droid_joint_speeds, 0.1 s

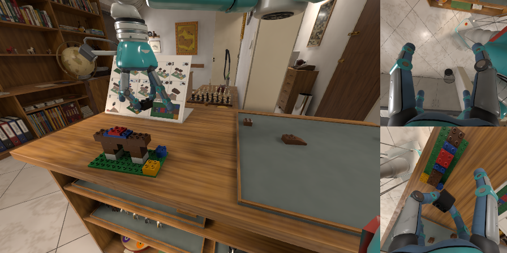R joints 83 44 -72 93 -89 89 -52, 481 -146 992, 0 1 -100, 47 -88 0, 25, tips 0 -18 122, 75 0 122, 0 20 123, -81 0 120. L joints 128 88 -79 107 -47 115 -35, 306 326 1307, -1 0 -100, 0 -100 0, 126, tips 0 73 123, 73 0 123, 0 -73 123, -73 0 123. Torso joints 472. Base. Head -35 28. Camera 151 -53 1094, 72 -51 -46, -58 -82 0

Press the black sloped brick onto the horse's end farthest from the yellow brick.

[0.22, -0.75, -0.07, -1.00, -0.04, 0.03, -0.78, 0.92, 0.000, 0.000, 0.000, 0.000, 0.000, 0.000, 0.000, 0.000, 0.000, 0.000, 0.000, 0.000, 0.00, 0.01, 0.00, 0.00, 0.00, 0.00, -0.01, 0.00, 0.000, 0.000, 0.000, 0.000, 0.000, 0.000, 0.000, 0.000, 0.000, 0.000, 0.000, 0.000, 0.000, 0.000, 0.000, 0.00, 0.00, 0.00]
